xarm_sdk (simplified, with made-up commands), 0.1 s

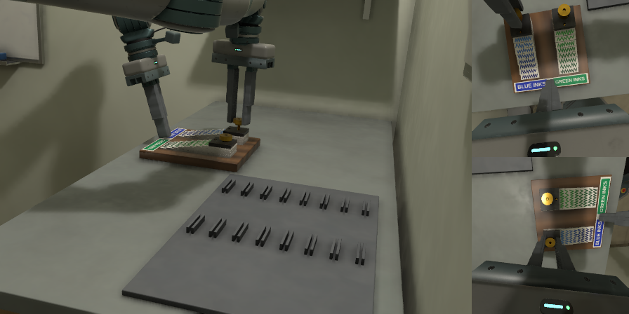R 687 -56 75, -1 0 -100, -69 73 1, 25. L 530 -6 35, 25 -17 -95, -57 -82 0, 0. Base. Camera 292 -1109 338, 33 89 -30, 94 -33 6
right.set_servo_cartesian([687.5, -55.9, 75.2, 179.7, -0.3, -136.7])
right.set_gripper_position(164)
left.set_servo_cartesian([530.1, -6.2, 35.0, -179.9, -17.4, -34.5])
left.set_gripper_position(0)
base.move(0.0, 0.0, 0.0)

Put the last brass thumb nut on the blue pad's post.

right.set_servo_cartesian([688.2, -56.6, 69.2, 179.7, -0.3, -136.7])
right.set_gripper_position(0)
left.set_servo_cartesian([530.6, -5.6, 33.0, -179.8, -17.3, -34.5])
base.move(-0.1, -0.1, 0.0)
